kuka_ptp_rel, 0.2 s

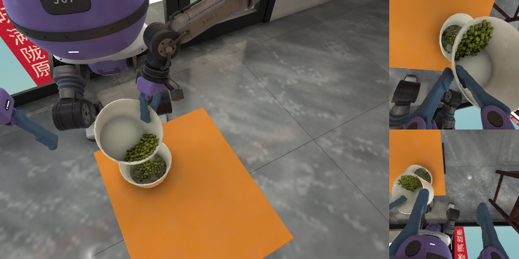R joints 81 15 -78 73 79 -97 57, 562 -69 774, 0 0 -100, 0 -100 0, 100. L joints 62 51 -96 118 48 -54 126, 413 152 604, 27 -31 -91, 68 -61 41, 5. Torso joints 57. Camera 834 185 1159, -53 12 -84, 21 98 1

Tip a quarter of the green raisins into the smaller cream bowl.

L: PTP_REL {A1 0.62, A2 2.12, A3 0.19, A4 -2.93, A5 -1.92, A6 0.32, A7 -3.28}
L: GRIP(0.1)
